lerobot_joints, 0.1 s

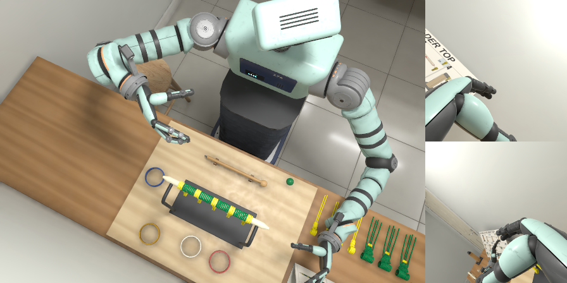R joints 83 66 -13 105 -81 69 -112, 450 -94 1310, -36 93 -8, 92 35 -16, 81, tips 13 -10 103, 18 89 104, 3 90 105. L joints 25 52 -5 103 49 8 86, 609 295 1040, 49 -84 24, -78 -55 -30, 81, tips 13 10 103, 18 -89 104, 3 -90 105. Torso joints 171. Base. Camera 646 60 1895, -27 -13 -95, -43 90 0
{"right_j1.pos": 82.8, "right_j2.pos": 65.7, "right_j3.pos": -13.2, "right_j4.pos": 104.6, "right_j5.pos": -80.7, "right_j6.pos": 68.7, "right_j7.pos": -112.1, "right_grip.pos": 100, "right_thumb_x.pos": 12.6, "right_thumb_y.pos": -10.3, "right_thumb_z.pos": 103.3, "right_index_x.pos": 17.8, "right_index_y.pos": 89.0, "right_index_z.pos": 104.3, "right_middle_x.pos": 3.4, "right_middle_y.pos": 89.6, "right_middle_z.pos": 105.3, "left_j1.pos": 25.0, "left_j2.pos": 52.1, "left_j3.pos": -4.6, "left_j4.pos": 103.0, "left_j5.pos": 48.8, "left_j6.pos": 7.9, "left_j7.pos": 86.0, "left_grip.pos": 100, "left_thumb_x.pos": 12.8, "left_thumb_y.pos": 10.4, "left_thumb_z.pos": 103.0, "left_index_x.pos": 17.9, "left_index_y.pos": -88.9, "left_index_z.pos": 104.3, "left_middle_x.pos": 3.5, "left_middle_y.pos": -89.7, "left_middle_z.pos": 105.5, "t1.pos": 171.0, "forward.pos": 0.0, "left.pos": 0.0, "turn_left.pos": 0.0}

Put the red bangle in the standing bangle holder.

{"right_j1.pos": 82.8, "right_j2.pos": 65.7, "right_j3.pos": -13.2, "right_j4.pos": 104.6, "right_j5.pos": -80.7, "right_j6.pos": 68.8, "right_j7.pos": -112.1, "right_grip.pos": 100, "right_thumb_x.pos": 12.6, "right_thumb_y.pos": -10.3, "right_thumb_z.pos": 103.3, "right_index_x.pos": 17.8, "right_index_y.pos": 89.0, "right_index_z.pos": 104.3, "right_middle_x.pos": 3.4, "right_middle_y.pos": 89.6, "right_middle_z.pos": 105.3, "left_j1.pos": 27.1, "left_j2.pos": 56.3, "left_j3.pos": -9.3, "left_j4.pos": 103.4, "left_j5.pos": 49.9, "left_j6.pos": -2.8, "left_j7.pos": 86.6, "left_grip.pos": 100, "left_thumb_x.pos": 12.7, "left_thumb_y.pos": 10.9, "left_thumb_z.pos": 103.8, "left_index_x.pos": 17.9, "left_index_y.pos": -89.0, "left_index_z.pos": 104.4, "left_middle_x.pos": 3.5, "left_middle_y.pos": -89.9, "left_middle_z.pos": 105.4, "t1.pos": 171.0, "forward.pos": 0.0, "left.pos": 0.1, "turn_left.pos": 0.0}
